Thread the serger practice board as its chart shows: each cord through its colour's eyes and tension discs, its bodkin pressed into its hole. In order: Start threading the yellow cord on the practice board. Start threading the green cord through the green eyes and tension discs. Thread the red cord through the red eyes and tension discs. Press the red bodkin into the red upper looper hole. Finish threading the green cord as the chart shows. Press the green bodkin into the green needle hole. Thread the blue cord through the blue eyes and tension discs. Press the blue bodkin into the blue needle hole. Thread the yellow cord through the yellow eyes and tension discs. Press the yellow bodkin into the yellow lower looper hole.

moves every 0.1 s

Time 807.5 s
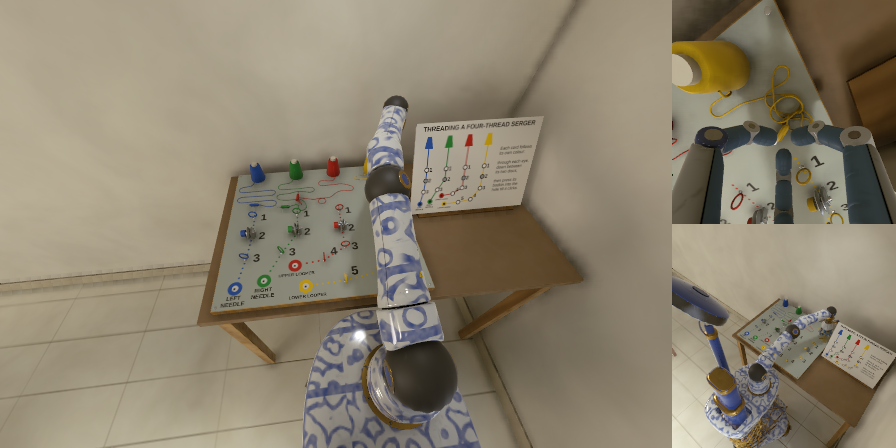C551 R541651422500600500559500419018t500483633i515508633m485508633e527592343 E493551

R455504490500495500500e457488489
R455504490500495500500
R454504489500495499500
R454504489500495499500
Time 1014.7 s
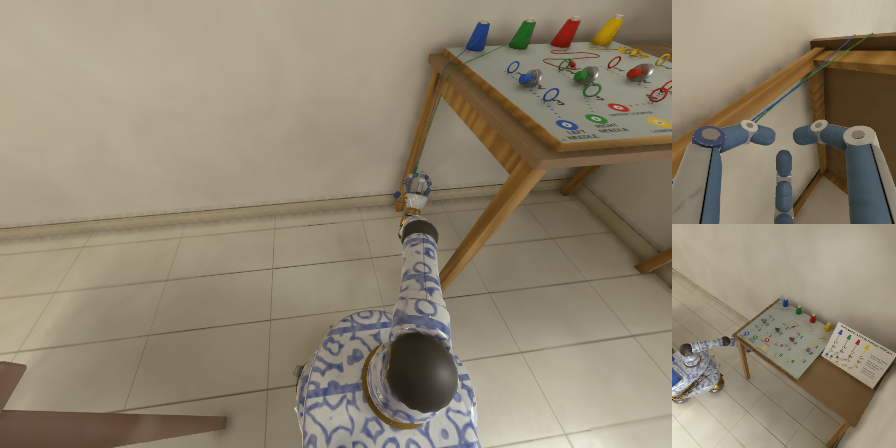C551 R587662440523442578575460447023t500481633i517510633m484509633e556635342 E493551

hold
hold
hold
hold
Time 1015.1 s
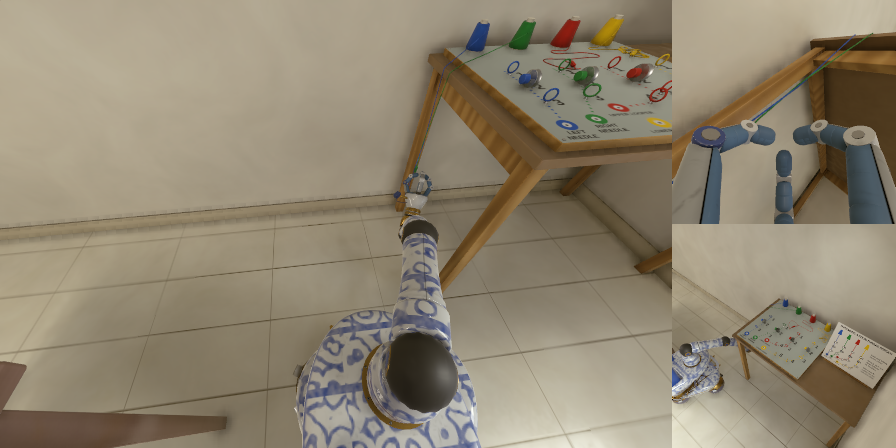C551 R587662440523442578575460447023t500481633i517510633m484509633e556635342 E493551

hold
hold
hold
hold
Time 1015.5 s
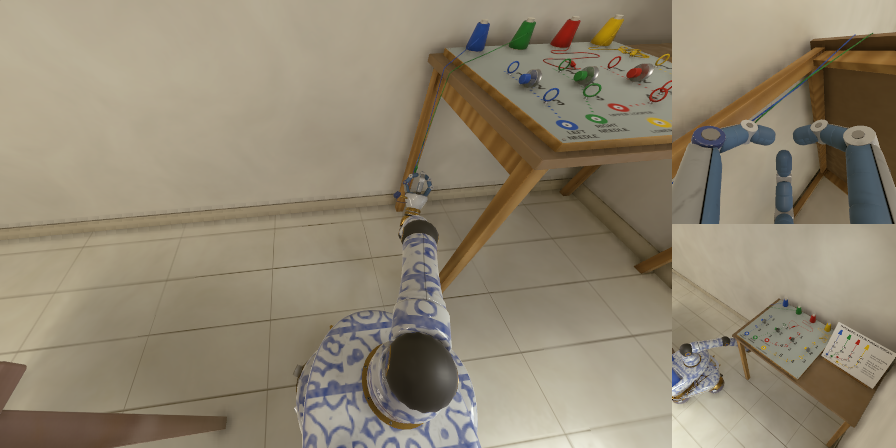C551 R587662440523442578575460447023t500481633i517510633m484509633e556635342 E493551

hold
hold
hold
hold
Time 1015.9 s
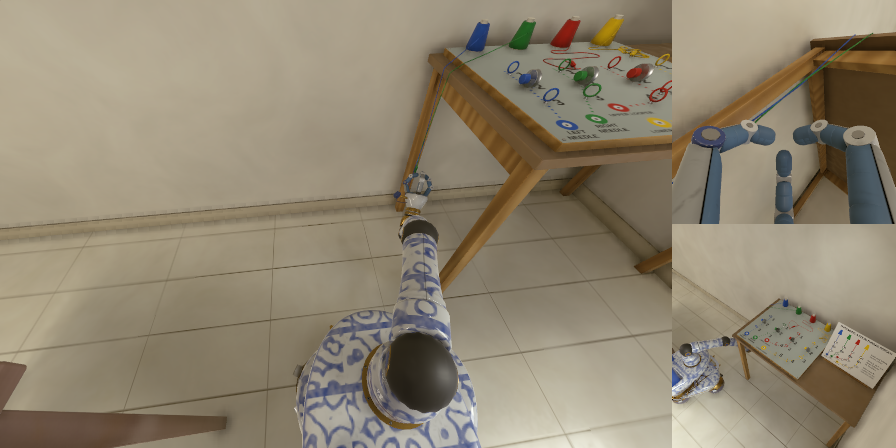C551 R587662440523442578575460447023t500481633i517510633m484509633e556635342 E493551

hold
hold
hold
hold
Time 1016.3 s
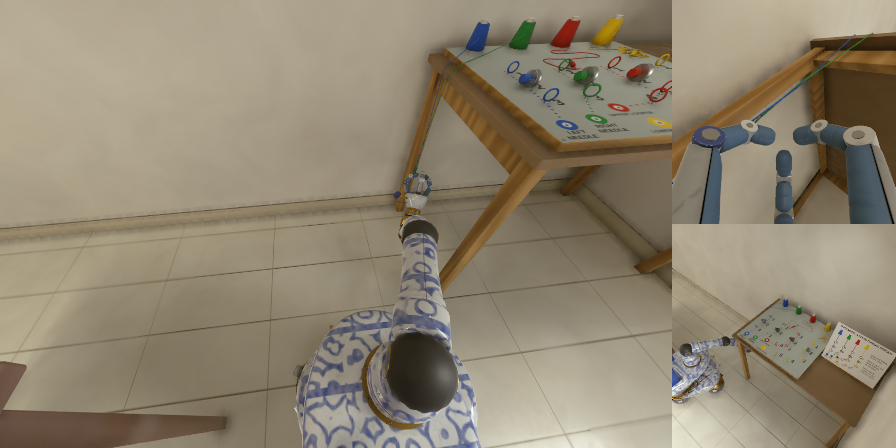C551 R587662440523442578575460447023t500481633i517510633m484509633e556635342 E493551

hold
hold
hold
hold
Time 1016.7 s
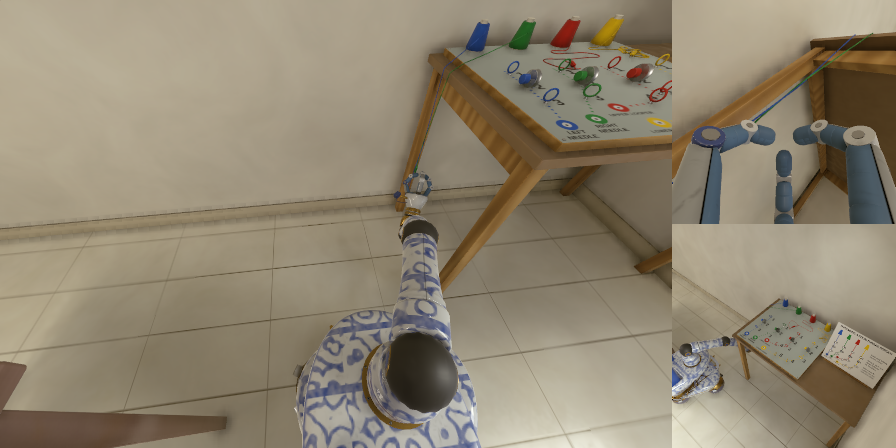C551 R587662440523442578575460447023t500481633i517510633m484509633e556635342 E493551

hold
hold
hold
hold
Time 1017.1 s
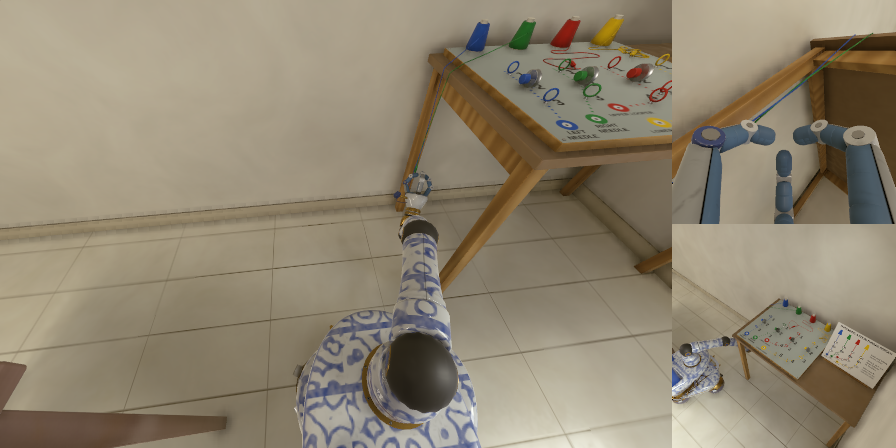C551 R587662440523442578575460447023t500481633i517510633m484509633e556635342 E493551

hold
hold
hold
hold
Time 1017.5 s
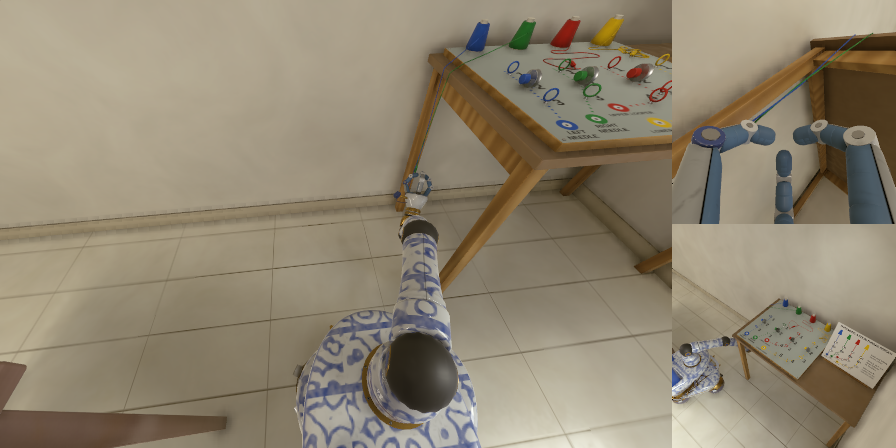C551 R587662440523442578575460447023t500481633i517510633m484509633e556635342 E493551

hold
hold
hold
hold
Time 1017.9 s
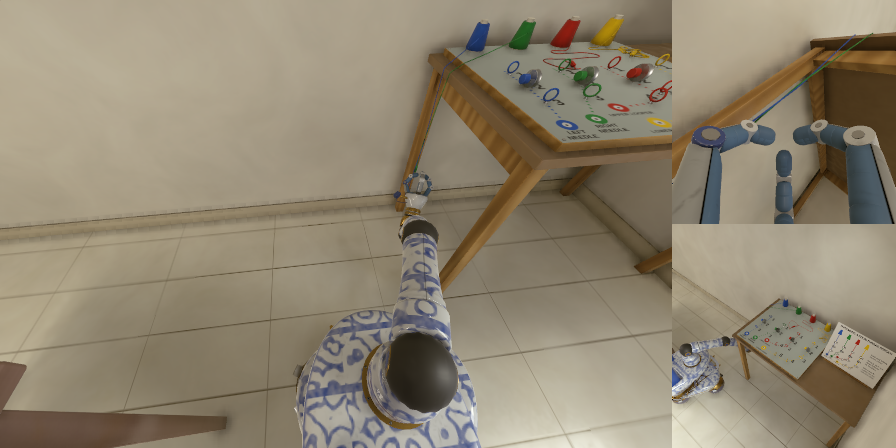C551 R587662440523442578575460447023t500481633i517510633m484509633e556635342 E493551

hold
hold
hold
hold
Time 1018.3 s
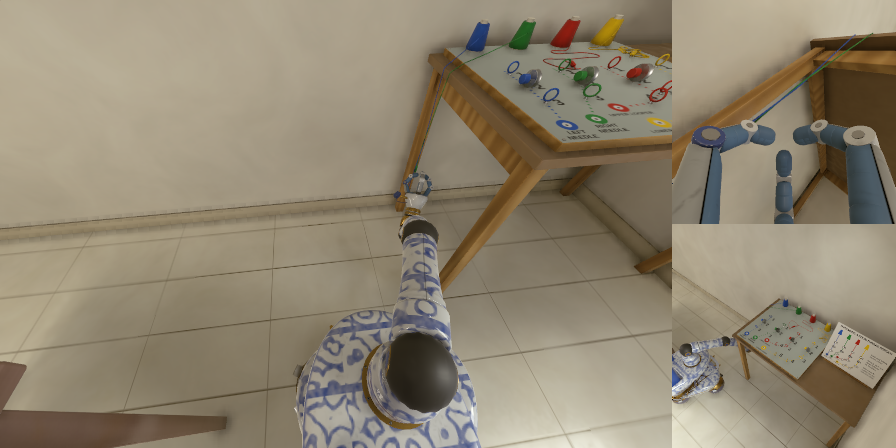C551 R587662440523442578575460447023t500481633i517510633m484509633e556635342 E493551

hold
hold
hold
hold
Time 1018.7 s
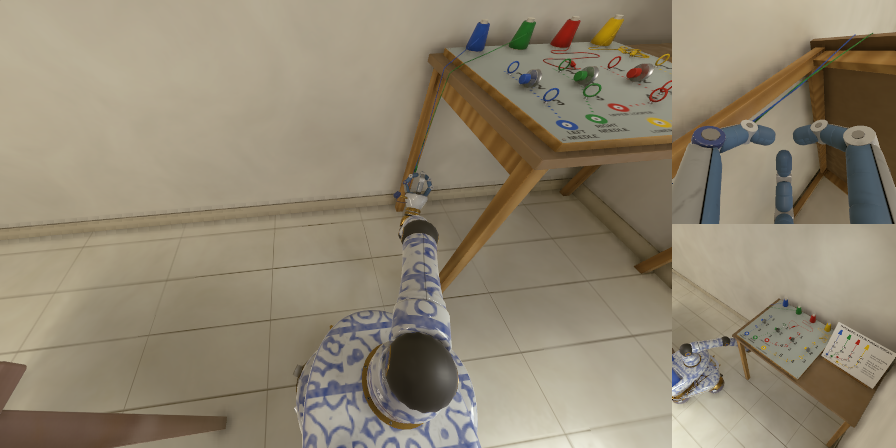C551 R587662440523442578575460447023t500481633i517510633m484509633e556635342 E493551

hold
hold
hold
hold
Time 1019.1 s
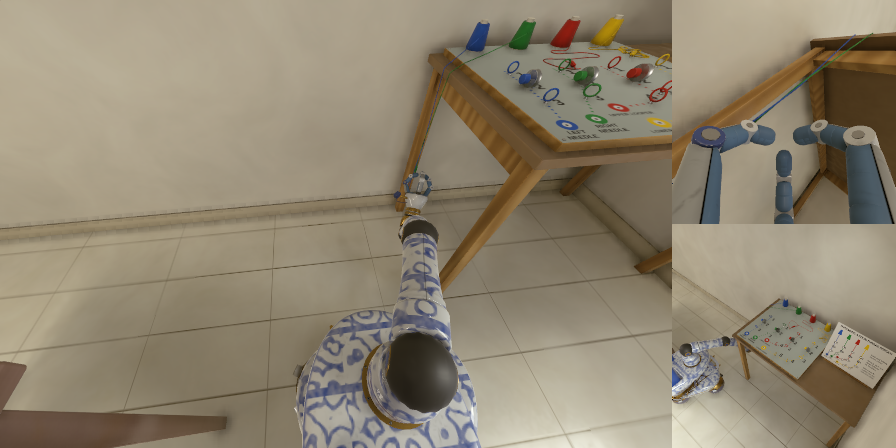C551 R587662440523442578575460447023t500481633i517510633m484509633e556635342 E493551

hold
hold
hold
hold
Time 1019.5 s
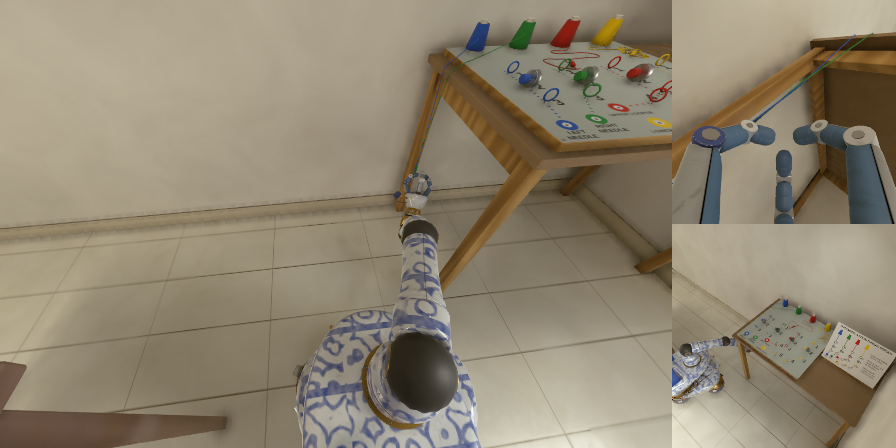C551 R587662440523442578575460447023t500481633i517510633m484509633e556635342 E493551

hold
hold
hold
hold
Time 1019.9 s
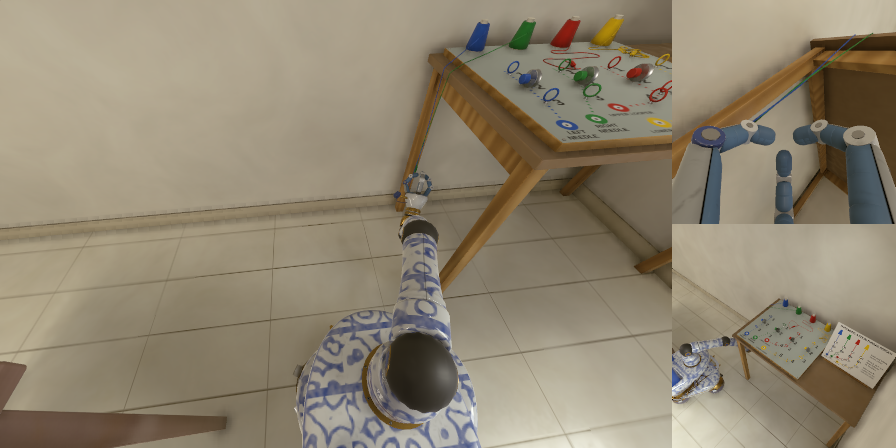C551 R587662440523442578575460447023t500481633i517510633m484509633e556635342 E493551

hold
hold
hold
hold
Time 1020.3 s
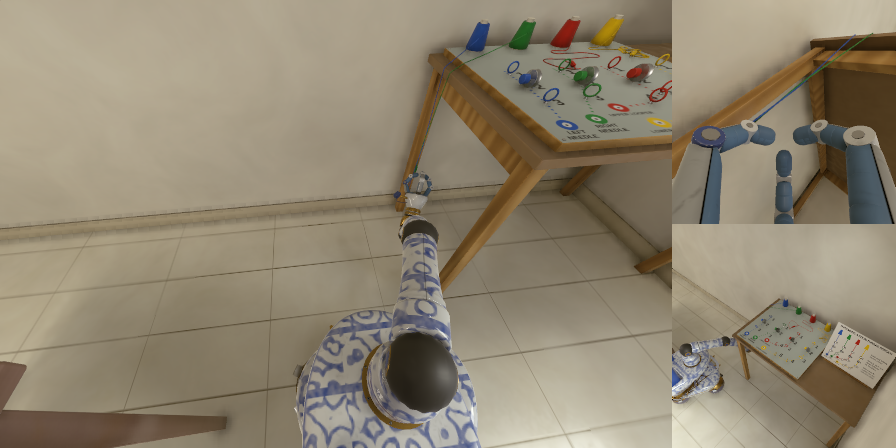C551 R587662440523442578575460447023t500481633i517510633m484509633e556635342 E493551

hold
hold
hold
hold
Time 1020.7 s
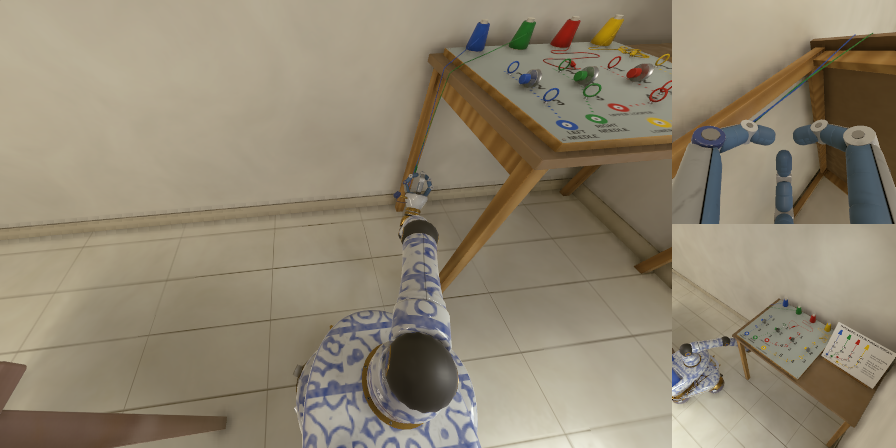C551 R587662440523442578575460447023t500481633i517510633m484509633e556635342 E493551

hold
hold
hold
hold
